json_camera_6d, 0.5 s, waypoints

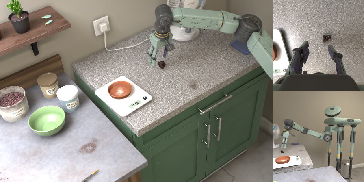R 103 -152 1683, -3 62 78, 85 -40 35, 61. Camera 1089, -8 -75 -66
{"arm": {"position": [0.103, -0.152, 1.683], "rotation": [-0.531, -0.674, 0.513, 0.847, -0.400, 0.352], "gripper": 0.061}}

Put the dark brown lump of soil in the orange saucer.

{"arm": {"position": [0.122, -0.170, 1.727], "rotation": [-0.531, -0.680, 0.506, 0.846, -0.402, 0.349], "gripper": 0.061}}
